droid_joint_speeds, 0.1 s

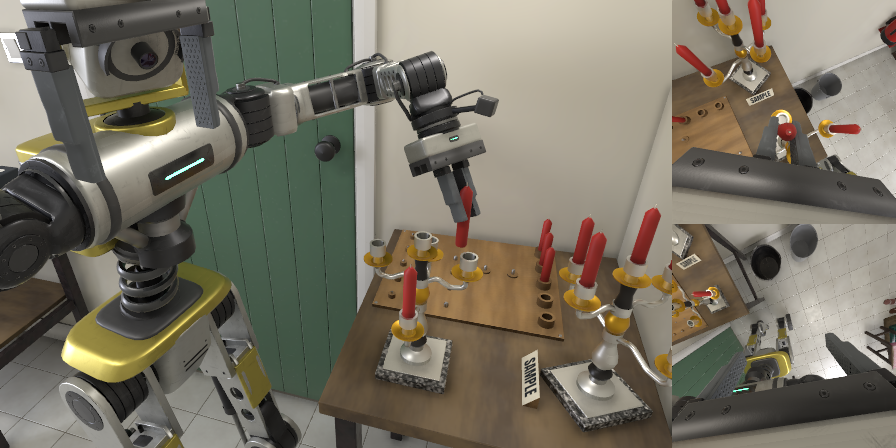R joints 164 40 -116 98 -33 109 -125, 286 -187 533, 0 0 -100, 0 -100 0, 110. L joints 93 66 -76 123 -95 76 29, 449 206 307, 46 -25 -85, -48 -88 0, 17. Torso joints 458. Base. Camera 571 -433 648, -41 77 -50, 89 45 -3

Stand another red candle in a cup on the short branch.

[-0.01, 0.00, 0.00, -0.01, -0.01, 0.00, -0.01, 0.00, -0.03, -0.19, -0.03, -0.17, -0.08, -0.02, 0.00, 0.90, 0.000, 0.000, 0.000, 0.00]
